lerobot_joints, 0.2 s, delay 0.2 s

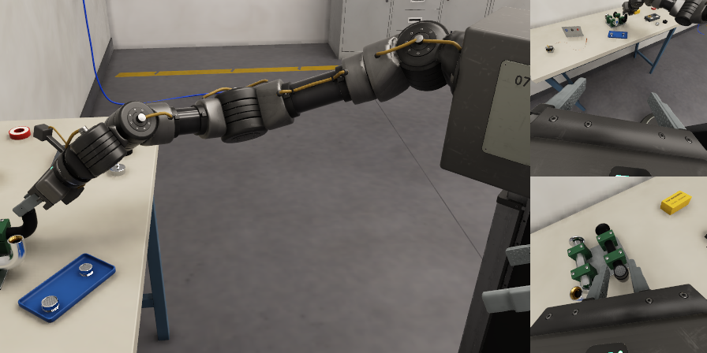R joints 45 54 -18 61 -30 -62 -98, 633 -772 105, 41 -67 -62, -86 -52 -1, 34. L joints 90 42 -68 117 -51 9 -96, 512 55 298, 18 -82 -54, -98 -10 -18, 110. Torso joints 732. Camera 1054 146 717, -67 -53 -52, -63 78 1
{"right_j1.pos": 44.7, "right_j2.pos": 53.8, "right_j3.pos": -18.1, "right_j4.pos": 61.0, "right_j5.pos": -29.6, "right_j6.pos": -62.4, "right_j7.pos": -98.3, "right_grip.pos": 31, "left_j1.pos": 89.8, "left_j2.pos": 42.1, "left_j3.pos": -68.1, "left_j4.pos": 117.2, "left_j5.pos": -51.4, "left_j6.pos": 8.9, "left_j7.pos": -96.3, "left_grip.pos": 100, "t1.pos": 732.2}

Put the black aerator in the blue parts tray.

{"right_j1.pos": 60.9, "right_j2.pos": 44.4, "right_j3.pos": -35.3, "right_j4.pos": 41.1, "right_j5.pos": -11.4, "right_j6.pos": -78.8, "right_j7.pos": -93.4, "right_grip.pos": 31, "left_j1.pos": 89.9, "left_j2.pos": 42.1, "left_j3.pos": -68.1, "left_j4.pos": 117.3, "left_j5.pos": -51.4, "left_j6.pos": 8.8, "left_j7.pos": -96.3, "left_grip.pos": 100, "t1.pos": 732.2}
